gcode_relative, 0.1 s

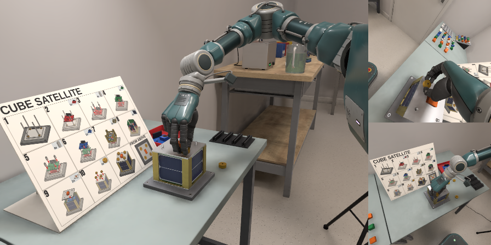R 460 -58 123, 0 0 -100, 18 98 0, 16, tips 15 31 124, 24 63 125, 7 62 125, -10 42 56, -22 41 51. Base. Camera 269 620 420, 26 -91 -31, -96 -27 -1

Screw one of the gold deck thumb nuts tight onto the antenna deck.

G91 G1 X-1.0 Y-0.3 Z0.0 A0.2 B0.4 C-5.8 S1.9
